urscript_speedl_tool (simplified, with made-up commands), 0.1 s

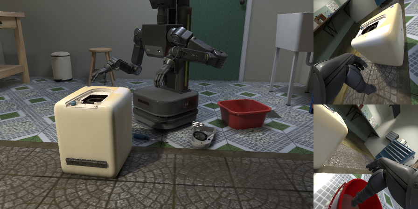R -420 418 1764, -26 94 -23, -71 -34 -61, 81, tips 13 -10 103, 18 89 104, 3 90 105, -11 90 102, -24 88 86. L 26 343 1401, 0 100 0, 75 0 66, 54, tips 12 -6 105, 18 -73 106, 3 -73 105, -10 -74 102, -23 -75 92. Base. Camera 779, 0 31 95, 100 0 0

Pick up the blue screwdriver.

right: speedl(in_tool([0.000, 0.000, 0.000, 0.00, 0.00, 0.00]), a=5)
right: rq_move(0)
right: set_thumb([0.000, 0.000, 0.000])
right: set_index([0.000, 0.000, 0.000])
right: set_middle([0.000, 0.000, 0.000])
right: set_ring([0.000, 0.000, 0.000])
right: set_little([0.000, 0.000, 0.000])
left: speedl(in_tool([0.000, 0.000, 0.000, 0.00, 0.00, 0.00]), a=5)
left: rq_move(83)
left: set_thumb([0.000, 0.000, 0.000])
left: set_index([0.000, 0.000, 0.000])
left: set_middle([0.000, 0.000, 0.000])
left: set_ring([0.000, 0.000, 0.000])
left: set_little([0.000, 0.000, 0.000])
set_base([0.016, 0.008, -0.06])
